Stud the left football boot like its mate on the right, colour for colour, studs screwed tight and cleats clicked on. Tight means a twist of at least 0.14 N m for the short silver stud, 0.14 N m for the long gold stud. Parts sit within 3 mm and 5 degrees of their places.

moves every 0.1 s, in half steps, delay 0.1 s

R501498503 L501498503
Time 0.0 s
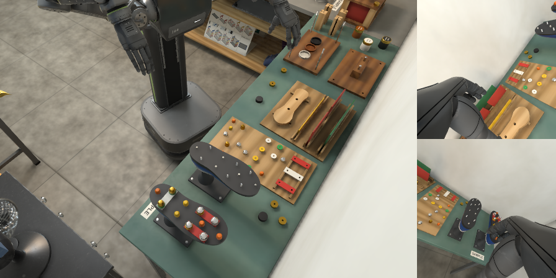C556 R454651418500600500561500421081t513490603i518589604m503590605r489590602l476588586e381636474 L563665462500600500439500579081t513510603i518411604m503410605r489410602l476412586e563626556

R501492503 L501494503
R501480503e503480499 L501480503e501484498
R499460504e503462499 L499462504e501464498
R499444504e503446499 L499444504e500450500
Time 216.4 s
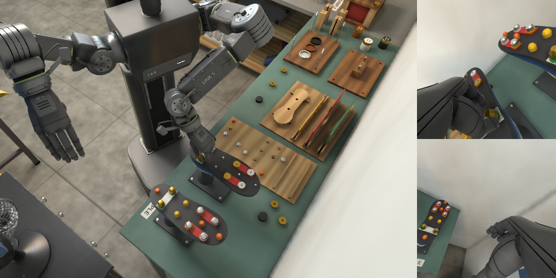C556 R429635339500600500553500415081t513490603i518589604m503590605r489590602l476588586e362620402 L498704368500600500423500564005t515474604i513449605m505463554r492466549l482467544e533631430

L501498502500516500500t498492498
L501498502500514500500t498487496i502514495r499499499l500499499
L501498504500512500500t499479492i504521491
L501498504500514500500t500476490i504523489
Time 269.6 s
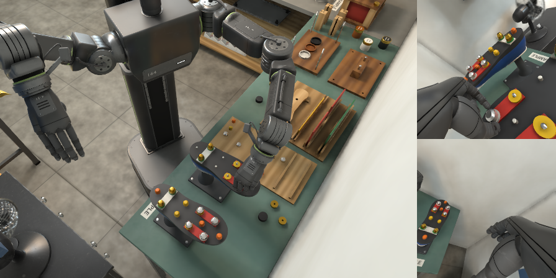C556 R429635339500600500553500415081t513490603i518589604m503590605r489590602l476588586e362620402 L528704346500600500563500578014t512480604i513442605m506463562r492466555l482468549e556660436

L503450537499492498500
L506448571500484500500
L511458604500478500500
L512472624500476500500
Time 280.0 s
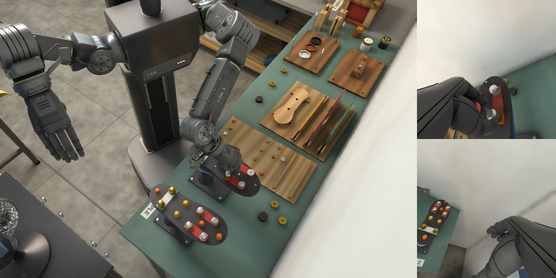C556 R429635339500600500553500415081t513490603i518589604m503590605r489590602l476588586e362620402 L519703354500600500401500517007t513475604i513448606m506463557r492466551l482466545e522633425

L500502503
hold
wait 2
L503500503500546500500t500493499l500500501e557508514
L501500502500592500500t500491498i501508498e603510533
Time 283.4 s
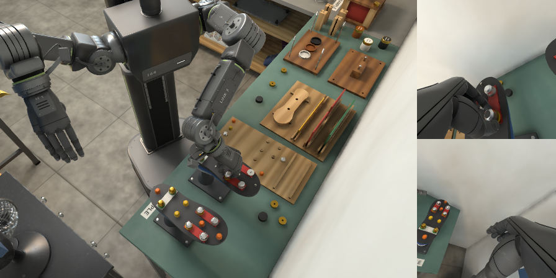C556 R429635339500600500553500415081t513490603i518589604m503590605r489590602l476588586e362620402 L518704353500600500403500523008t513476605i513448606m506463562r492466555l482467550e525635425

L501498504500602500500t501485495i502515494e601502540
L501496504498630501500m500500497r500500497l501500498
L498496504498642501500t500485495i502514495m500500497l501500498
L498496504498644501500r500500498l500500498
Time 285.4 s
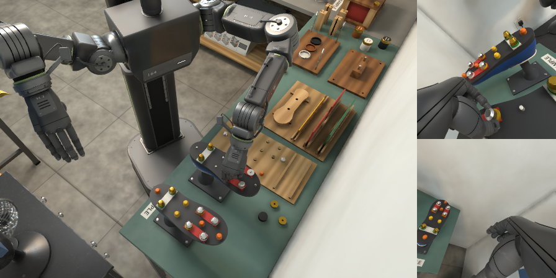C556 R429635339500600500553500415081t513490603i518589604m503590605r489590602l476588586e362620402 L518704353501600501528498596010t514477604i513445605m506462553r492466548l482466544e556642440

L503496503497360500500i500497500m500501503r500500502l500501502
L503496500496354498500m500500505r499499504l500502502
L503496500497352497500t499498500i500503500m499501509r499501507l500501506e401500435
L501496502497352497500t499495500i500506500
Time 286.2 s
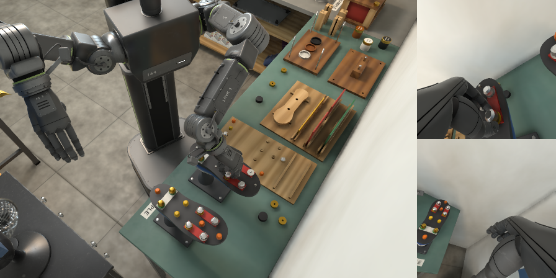C556 R429635339500600500553500415081t513490603i518589604m503590605r489590602l476588586e362620402 L519704353500600500404500528009t511478605i513448606m505464562r491467555l482467550e527635425

Lt502486496i502512495m500500497r500500497l501500498
Lt502486496i503513495
Lm500500497r500500498l501499498
L498498504500518500500i502513495r500500498l501500498
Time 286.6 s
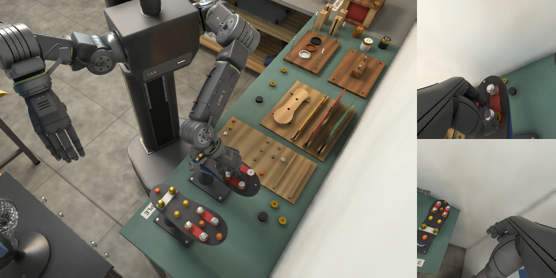C556 R429635339500600500553500415081t513490603i518589604m503590605r489590602l476588586e362620402 L518704353500600500401500517006t513475604i514449605m505463560r491467553l482467548e522634424

L500498503501560502500t501487496m500500497r500500498e566504522
L500498503501602502500r500500498l500500498e606504540
L500498503500630503500e629512555
L501496504498640501500m500500498r500500498l500500498
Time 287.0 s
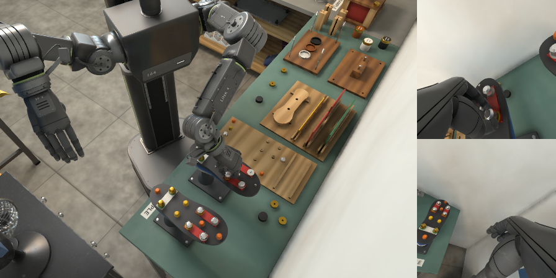C556 R429635339500600500553500415081t513490603i518589604m503590605r489590602l476588586e362620402 L518704353500600501409500542005t513474604i514449605m505463557r491467551l482467546e530634427

L498496504498644501500
L498498504498644501500e598532558
L498498504498642501500m500500498r500499498l500499499
L501496504497640503500
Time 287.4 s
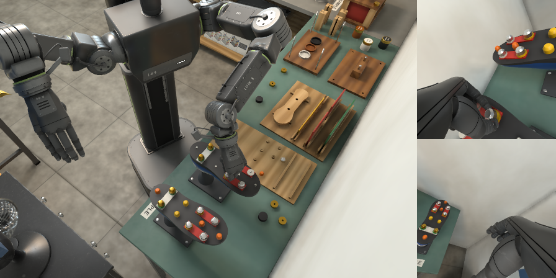C556 R429635339500600500553500415081t513490603i518589604m503590605r489590602l476588586e362620402 L518704353500600502468498595005t513474604i513449605m505463555r492467549l482467544e549637436

L501496504497638503500
L501498502497640503500
L501498502498642504500
L500498503498634507500e464578452
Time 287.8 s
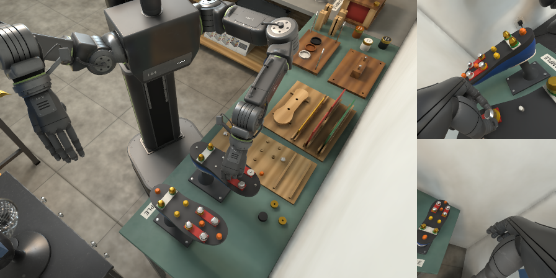C556 R429635339500600500553500415081t513490603i518589604m503590605r489590602l476588586e362620402 L518704353502600502545497589005t513473604i513448605m505463553r492466548l482466543e559650440

L500498503498596507500
L498496504497542505500t499492498i501511497m500499500r500499500l500499499
L501496504498470501500t500498499i500503499m500499500l500499500
L501498504499412498500t500500499i500499500m500501500r500501500l500501500
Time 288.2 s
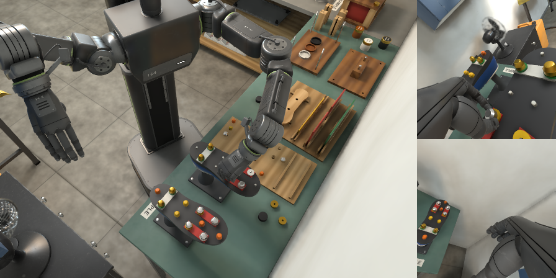C556 R429635339500600500553500415081t513490603i518589604m503590605r489590602l476588586e362620402 L518704353500600500587500549006t514474604i513449605m505463553r492466548l482466543e555660435

L501498504499380498500t500501500i500498500m500501500r500501500l500501500e524412540
L498498504498370501500t500502500i500498500
L498498504497370503500t500502500i500498500e461374507
L500498506497370503500
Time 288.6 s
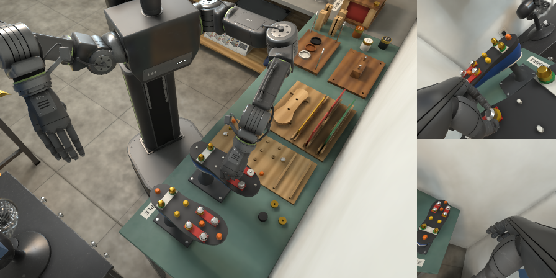C556 R429635339500600500553500415081t513490603i518589604m503590605r489590602l476588586e362620402 L518704353502600501547498588009t513476604i513446605m505464553r492466548l481466543e558648440

L501498504496366501500t500501500i500498500m500500502r500500501l501500501e441442475
L503496503497360500500t500502501m500500505r500500502l501501503e441484459
L503496500496356498500m500500505r500499504
L503494500496354498500t500500501i500501500m500500507r500500507l500501505e402498436
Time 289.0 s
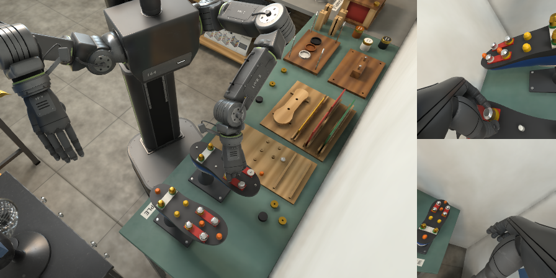C556 R429635339500600500553500415081t513490603i518589604m503590605r489590602l476588586e362620402 L518705354500600502473498596011t513478604i513443605m505464555r492466549l482467544e549635437

L501496502497352497500t500495500i500505500l500500505
L498498504500354497500t500494500e364502435
L497498505500386497500t500499500i500505500e376498451
L495496504i500505500
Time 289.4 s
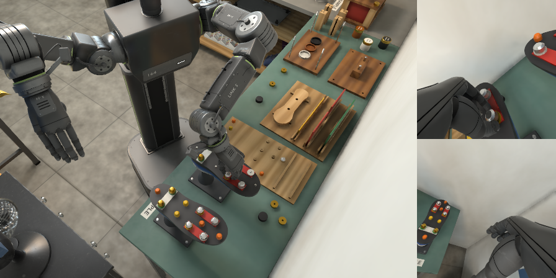C556 R429635339500600500553500415081t513490603i518589604m503590605r489590602l476588586e362620402 L519705353499600500411499545009t512477605i513447605m505464562r492466555l482467550e533636427

L498496504500502500500t501494499i500504499e494496500
L500498506501568502500t501488497i501509497m500500498r500500498l500500498e571504523
L501498504501612502500t501484495i502514494m500500497l501500498
L500496503498634501500r500500497e622510556
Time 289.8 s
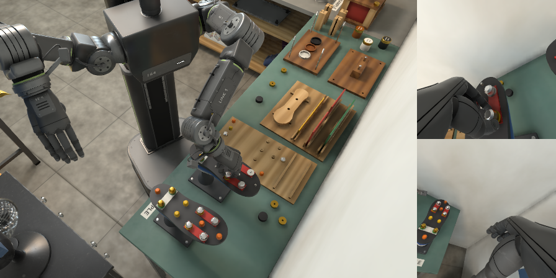C556 R429635339500600500553500415081t513490603i518589604m503590605r489590602l476588586e362620402 L518704353500600501406500533006t513475605i513449605m505464562r492466555l482467550e528634426

L498496504498644501500t500485495m500500497l501500498
L498498504498646501500r500500498
L498496504498644501500i502513495m500500497r500500498l500500498e592538555
L498496504498642501500
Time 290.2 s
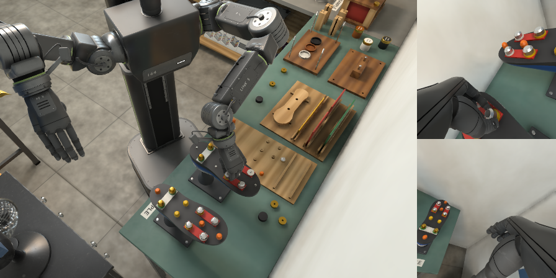C556 R429635339500600500553500415081t513490603i518589604m503590605r489590602l476588586e362620402 L518705353500600502456498590005t514474604i513448605m505464558r492466552l483467547e547636435

L500496503497640503500t500487496m500500497r500500498l500500498
L501496502497640503500
L503496500495640504500t501488496m500500498r500500498l500499498
L501496502495642504500e480598459
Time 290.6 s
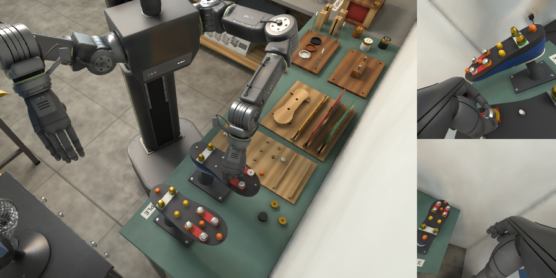C556 R429635339500600500553500415081t513490603i518589604m503590605r489590602l476588586e362620402 L518704353501600502535497594005t512473604i513448605m506463555r492466550l482467545e558647440

L500496503497620505500
L498496504497578505500i503515495m500499499r500499499l500499499e467534468
L500496503497512503500t499493498i501507498
L501496504499444498500t500499500i500499500m500500501r500500501l500500501e522464523
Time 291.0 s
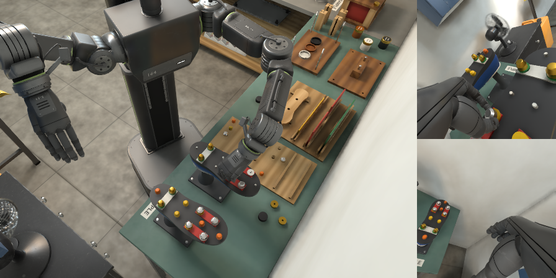C556 R429635339500600500553500415081t513490603i518589604m503590605r489590602l476588586e362620402 L518705353500600501586499551005t514474604i513449605m506463554r492466549l482466544e555660435

L501496504499396498500t500501500i499498500m500501501r500501501l500501501
L501498504498374501500i499498500e512396535
L498498504497370503500t501502500i500498500
L498498504497370503500t500502500i500498500
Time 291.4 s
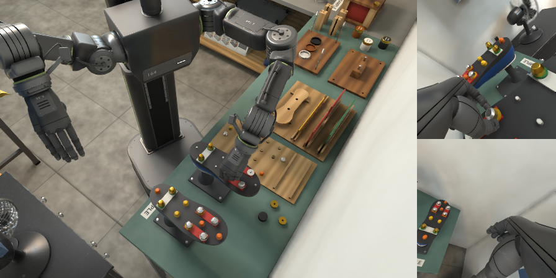C556 R429635339500600500553500415081t513490603i518589604m503590605r489590602l476588586e362620402 L518704353502600501556498583008t513475605i513446605m506464554r492467549l482466544e558651440

L500498506498368501500t500502500e439414481
L503498503498364501500t500502500i500498500m500500503r500500502l500500501e443464468
L503496500497358500500m500500505r500500503l500500503
L503496500496354498500t500501500m500500505
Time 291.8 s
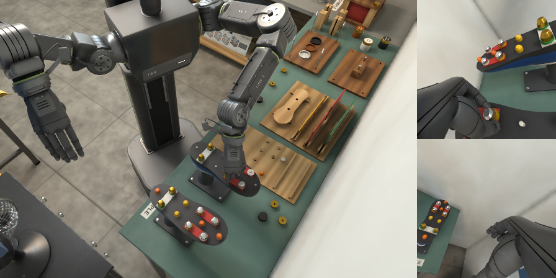C556 R429635339500600500553500415081t513490603i518589604m503590605r489590602l476588586e362620402 L518705354500600502485498599011t513478605i513443605m506464555r492467550l482466545e550635438

L501494502497354497500t499496500i500503500m500500505r499499505l501501504
L498498504499354496500t499495500i500505500e386512432
L497498505500364497500t499495500i500505500e363498439
L497498505500404497500t501500500i500505500l500500501e385492459
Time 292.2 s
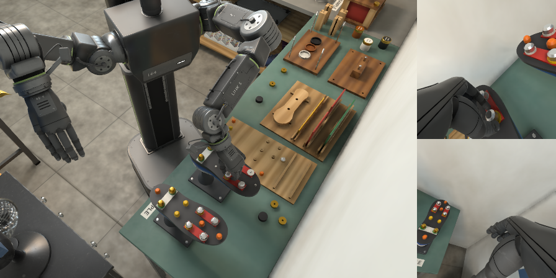C556 R429635339500600500553500415081t513490603i518589604m503590605r489590602l476588586e362620402 L519704353499600500417499556010t512477605i513445605m506464561r491466555l482467549e536636429

L497496503499448498500i501505500
Lt502493498i501504498r500500499
Lt501487496i501510496m500500498r500500497l500500498
Lt501483495i502513495m500500497l501500498
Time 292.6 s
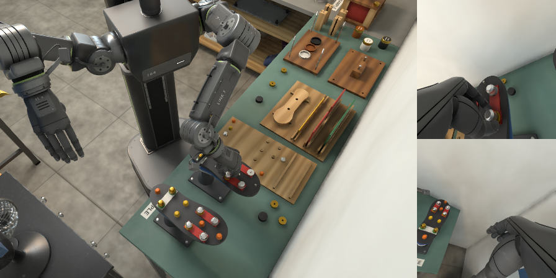C556 R429635339500600500553500415081t513490603i518589604m503590605r489590602l476588586e362620402 L518704353500600500402500517007t512476605i513449606m506464562r491466556l482467550e523634424

Ll501500498
L498498504500508500500m500500497r500500498l501500498
L501498504500546500500i502514495r500500498e550502515
L501498504500590500500t501486496m500500497r500500498l500500498e597506532
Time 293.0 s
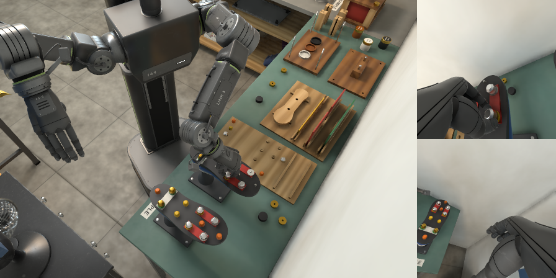C556 R429635339500600500553500415081t513490603i518589604m503590605r489590602l476588586e362620402 L518704353500600500402500518005t513474604i513449605m506464559r491466553l483467548e523634424

L501498504500624500500
L500496503498638501500m500500497r500500498l500500498
L500498503498644501500
L498498504498646501500
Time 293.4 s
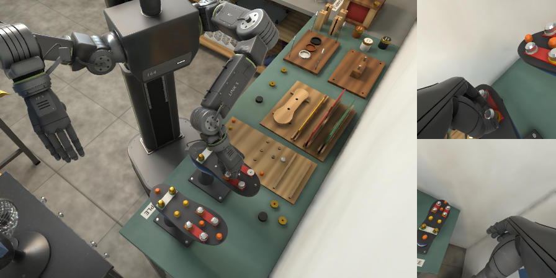C556 R429635339500600500553500415081t513490603i518589604m503590605r489590602l476588586e362620402 L518704353500600501428500569005t513474605i513449605m506464555r492466551l482467545e539634431

L498498504498644501500m500499498r500499498l500499499
L500498503498642501500
L500496503497640503500
L501496502497638503500
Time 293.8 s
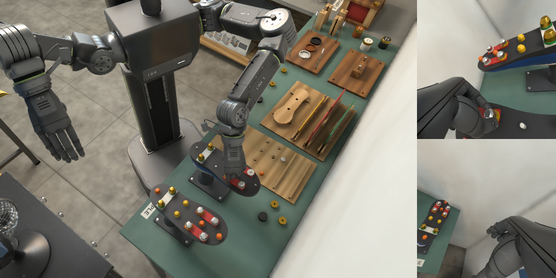C556 R429635339500600500553500415081t513490603i518589604m503590605r489590602l476588586e362620402 L518705353501600502502498600005t512473604i513448605m506463553r492466548l482466544e555641439

L501498502497640503500t501487496r500499499l500499499
L503498503497640503500e471588454
L500498503497610505500
L500498503497562505500t500489496i502513495r500499499
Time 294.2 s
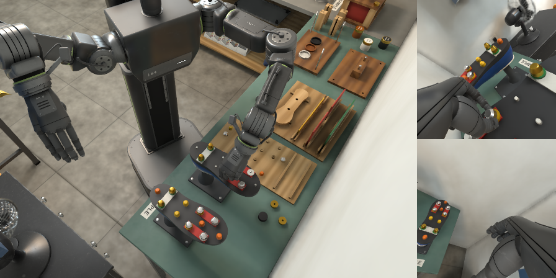C556 R429635339500600500553500415081t513490603i518589604m503590605r489590602l476588586e362620402 L518704353502600502572497569005t513473605i513448605m506463553r492465547l482465543e557657438

L500498503497490503500t500495499i501505499e505490506
L501498504499426498500t500499500i500499500r500501500
L501496504499386498500t499500500i500498500r500501501
L501498504498372501500t500501500i500498500e505394530
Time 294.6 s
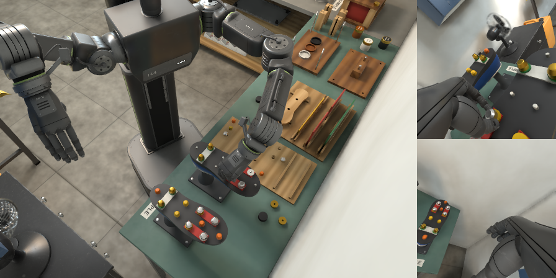C556 R429635339500600500553500415081t513490603i518589604m503590605r489590602l476588586e362620402 L518704353501600501579499562007t513475605i513448605m506463553r492464547l482465543e557658437

L498498504497370503500t501502500i500498500
L498498504497370503500t501504500i500496500l500500501
L500498506498368501500m500501505r500501503e439428476
L503496503497362500500i500498500l501502504e439470463
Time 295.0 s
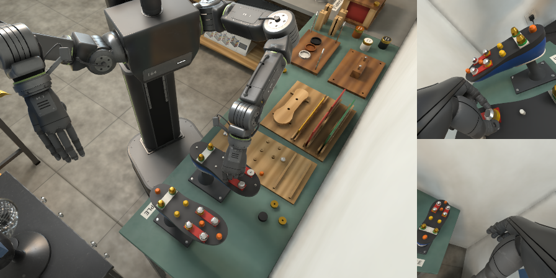C556 R429635339500600500553500415081t513490603i518589604m503590605r489590602l476588586e362620402 L518705353501600501517499599011t513477605i513444605m506463553r492465548l482465543e555640440

L503496500496358498500m499500505l500501503
L503496500497354497500m499500505r500499504l501502503e407496438
L500496500497354497500t500493500i500505500m500500505r500500505l500501504
L498498504500354497500t500494500e376508433
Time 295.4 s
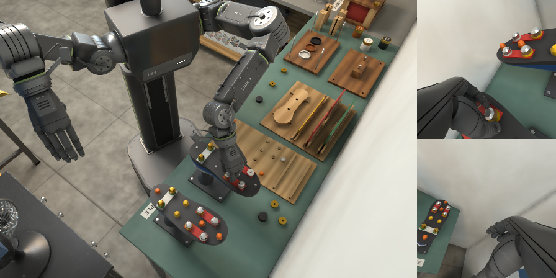C556 R429635339500600500553500415081t513490603i518589604m503590605r489590602l476588586e362620402 L519705353499600501442499581014t513479605i513442605m505464559r492466551l482467547e544635433

L497498505500374497500t500496500i500505500e369500447
L497496505500418497500t500499499i500506500
L498496504500480497500t501495499i500502500
L500498503500550500500t501490498i501507498m500500499r500500499l501499499e551502516
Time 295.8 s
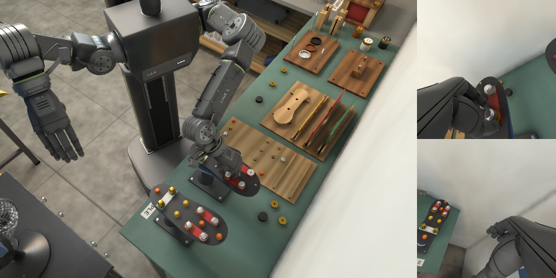C556 R429635339500600500553500415081t513490603i518589604m503590605r489590602l476588586e362620402 L518705353500600500403499523008t512476605i513448606m506464562r492466555l482468550e525635425

L501498504500602500500t501485496i502512495m500500497r500500497l501500498e602504539
L500496503498630501500t501483494i502514494l501500498
L500496503498642501500m500500497l501500498
L498496504498644501500m500500497r500500498l501500498
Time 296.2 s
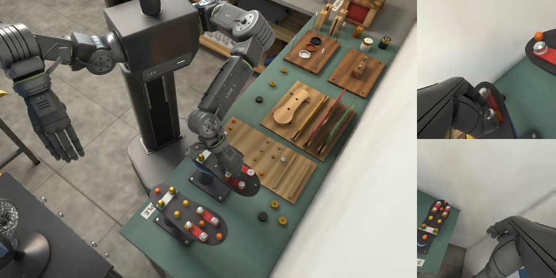C556 R429635339500600500553500415081t513490603i518589604m503590605r489590602l476588586e362620402 L518705353500600501420499560005t513474605i513449605m506463560r492466553l482467548e536635429

L498496504498644501500r500500498l500500498
L500496503498644501500t500485495m500500497r500500498l500500498
L500496503497642500500
L501496502496640501500t501487496m500500497r500500498l500499498
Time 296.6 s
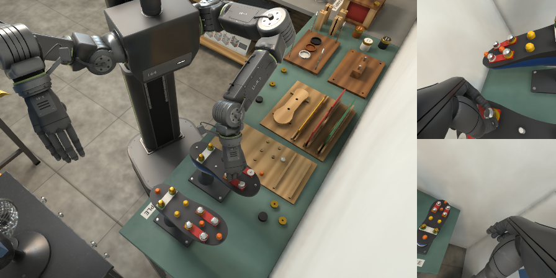C556 R429635339500600500553500415081t513490603i518589604m503590605r489590602l476588586e362620402 L518705353500600502490498599005t513473604i513447605m506463557r492466551l483467546e553639439

L501496502497640503500
L501496502498640504500
L500496503497630505500t501486495m500499499r499499498l500499499e464574452
L500496503495592507500
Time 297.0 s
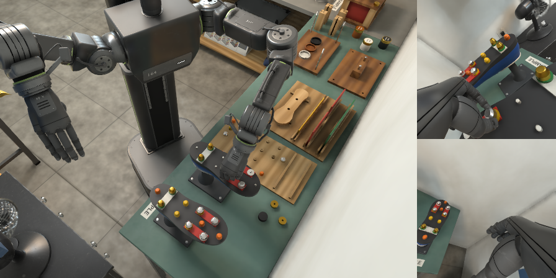C556 R429635339500600500553500415081t513490603i518589604m503590605r489590602l476588586e362620402 L518705353502600502563497577005t513473604i513448605m506463554r492466549l482466544e558655439

L498496504495536504500t500491497i502510497r500500499
L500496503498464501500t500498500i500502500m500501500r501501501l500501500e516476518
L500496503500408497500t500501500i500499500
L501498504500378500500i500498500m500501501
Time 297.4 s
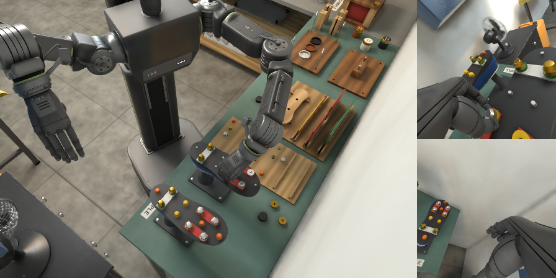C556 R429635339500600500553500415081t513490603i518589604m503590605r489590602l476588586e362620402 L518705353500600500584500555006t513474605i513448605m506463553r492466548l482466543e556659436

L500498506498370501500t500501500i500498500
L500498506497370503500t501502500i500498500e459378504
L500498506497370503500t501503500i500497500e439394487
L500498503497366500500t500503500m500500501r500500501l501500501e441446472
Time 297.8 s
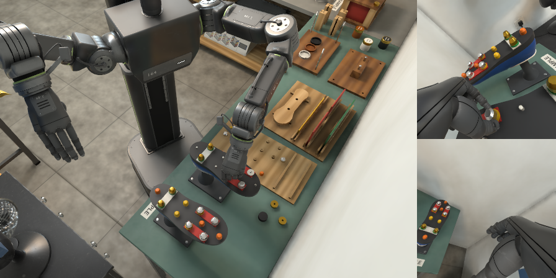C556 R429635339500600500553500415081t513490603i518589604m503590605r489590602l476588586e362620402 L518705353501600501528498596009t513476605i513445605m506464554r492466549l482467543e556643440

L501496502497360500500m500500504r499500503l500500503
L503496500496354498500m500500505r499501503l500501503
L503494500496352498500t500497500i500501500m499500507r499500506l500500505e402500436
L501496502497352497500t500494500i500505500
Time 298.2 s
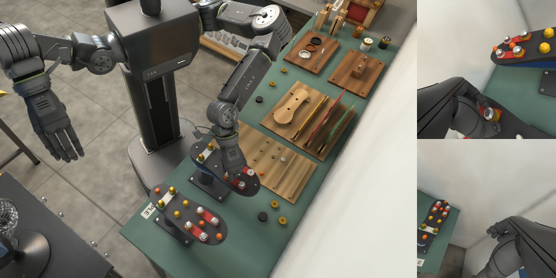C556 R429635339500600500553500415081t513490603i518589604m503590605r489590602l476588586e362620402 L518705353499600501452498588013t513479605i513443605m506464558r492467551l482467546e546635435

L498498504500356497500r500499503e366504436
L497498505500392497500t500499500i500505500l500500501e380498453
L495496504500436497500i500505500
Lt501495499i500502500
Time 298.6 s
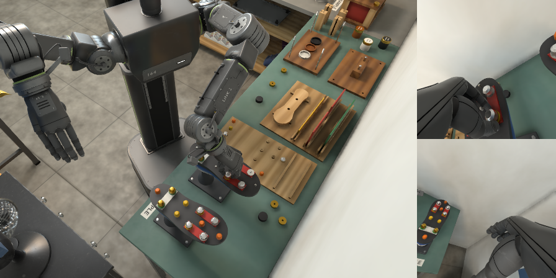C556 R429635339500600500553500415081t513490603i518589604m503590605r489590602l476588586e362620402 L519705353500600500404500528009t512477605i513447605m505464562r492466556l482467550e527635425

Lt501489497i501507497m500500498r500500498l500500499
Lt501484495i502513495m500500497l501500498
Lt501484495i502514495r500500497
L501498504500518500500m500500497l501500498
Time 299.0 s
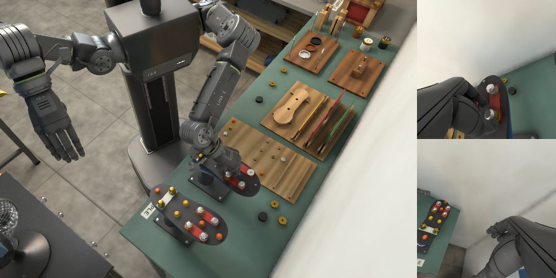C556 R429635339500600500553500415081t513490603i518589604m503590605r489590602l476588586e362620402 L518705353500600500401500517005t513474604i513449605m505464561r492466554l482467549e522635424

L501498504501560502500r500500498l500500498e566502522
L501498504501602502500m500500497r500500498l500500498e606502540
L501498504500630503500r500500498l500500498e628512553
L500498503498642501500
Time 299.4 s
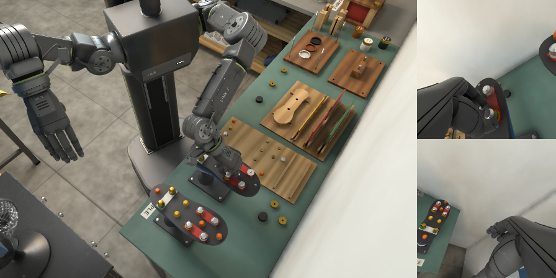C556 R429635339500600500553500415081t513490603i518589604m503590605r489590602l476588586e362620402 L518705353500600501409500542005t513474604i513449605m505463558r492466552l482467546e531634427

L500498503498644501500m500500497r500500498l500499498
L498498504498644501500e597532557
L498498504498642501500
L500498503497642503500m500499498r500499498l500499499
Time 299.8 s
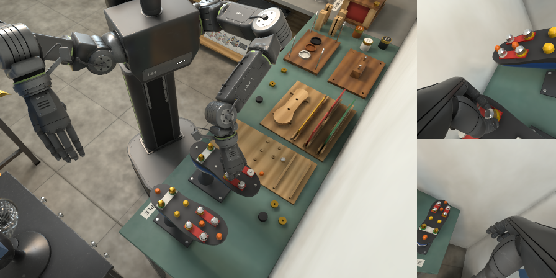C556 R429635339500600500553500415081t513490603i518589604m503590605r489590602l476588586e362620402 L518705353500600502468498595005t513473604i513448605m505463555r492466549l482466544e549637436

L501498502497640503500
L501498502495640504500
L501498502495640504500
L501498502497634505500i503515494r500499499e465576456
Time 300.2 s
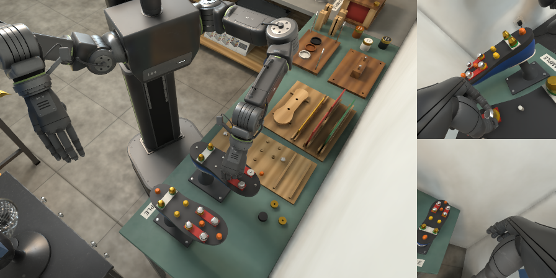C556 R429635339500600500553500415081t513490603i518589604m503590605r489590602l476588586e362620402 L518705353502600502545497589005t513473604i513448605m505462553r492466548l482465543e559650440

L500498503497596505500
L500498503498542504500t500490497i502511496
L500498503498470501500t500497499i500503499r500501500
L501498504499412498500t500500499i499499501
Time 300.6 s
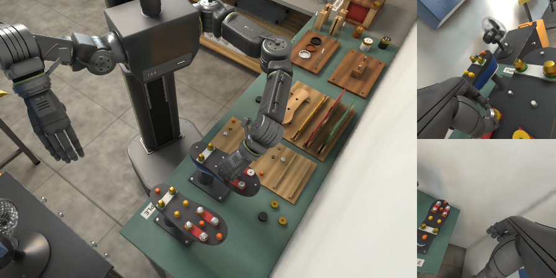C556 R429635339500600500553500415081t513490603i518589604m503590605r489590602l476588586e362620402 L518705353500600500587500550006t514474604i514449605m505462553r492465547l482465543e555660435

L501498504499380498500t500501500i499498501e524412540
L500498506497370500500t500501500i499498500
L498496504497370503500t501502500i500498499
L498496504497370503500t500504500i500496499m500500502r500500501l500500501
